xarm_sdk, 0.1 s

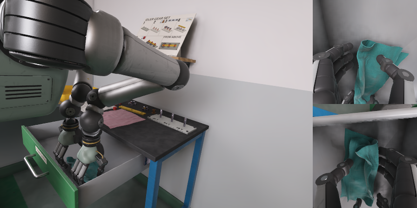R 242 -44 698, 0 0 -100, -100 0 0, 49, tips 0 -34 145, 23 33 147, 0 33 147, -23 33 147. L 239 116 698, 1 1 -100, 100 -1 1, 50, tips 0 34 145, 23 -32 147, 0 -33 146, -23 -33 147. Base. Camera -30 -536 1153, 76 60 -25, 64 -76 11
right.set_servo_cartesian([241.8, -43.6, 697.9, 179.8, 0.2, -89.8])
right.set_gripper_position(332)
right.move_thumb(0.0, -34.2, 145.1)
right.move_index(23.0, 32.7, 146.8)
right.move_middle(0.0, 32.8, 146.6)
right.move_ring(-23.0, 32.7, 146.7)
left.set_servo_cartesian([238.8, 115.7, 698.5, 179.7, -0.7, 89.5])
left.set_gripper_position(336)
left.move_thumb(0.0, 34.3, 145.0)
left.move_index(23.0, -32.5, 146.9)
left.move_middle(0.0, -33.2, 146.2)
left.move_ring(-23.0, -32.5, 146.8)
base.move(0.0, 0.0, 0.0)

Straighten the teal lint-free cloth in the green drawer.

right.set_servo_cartesian([240.7, -43.5, 698.4, 179.8, 0.2, -89.8])
right.set_gripper_position(337)
right.move_thumb(0.0, -35.3, 144.6)
right.move_index(23.0, 32.9, 146.9)
right.move_middle(0.0, 32.9, 146.5)
right.move_ring(-23.0, 32.8, 146.8)
left.set_servo_cartesian([238.2, 115.7, 698.2, 179.7, -0.7, 89.5])
left.set_gripper_position(340)
left.move_thumb(0.0, 34.7, 144.8)
left.move_index(23.0, -32.9, 146.9)
left.move_middle(0.0, -33.4, 146.1)
left.move_ring(-23.0, -32.7, 146.8)
base.move(0.2, -0.1, 0.0)
